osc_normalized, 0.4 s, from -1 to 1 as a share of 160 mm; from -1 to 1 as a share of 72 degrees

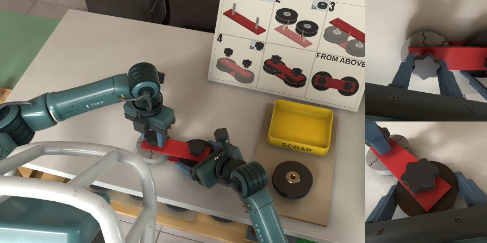R 491 -31 20, 47 68 -57, 82 -57 0, 89. L 490 80 58, 0 0 -100, -22 -98 0, 38. Camera -56 -189 922, 57 20 -80, 28 -96 -3

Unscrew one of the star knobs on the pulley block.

[0.000, 0.000, 0.000, 0.000, 0.000, 0.000, -0.47, 0.000, 0.001, 0.002, -0.006, 0.002, 0.713, 0.47]
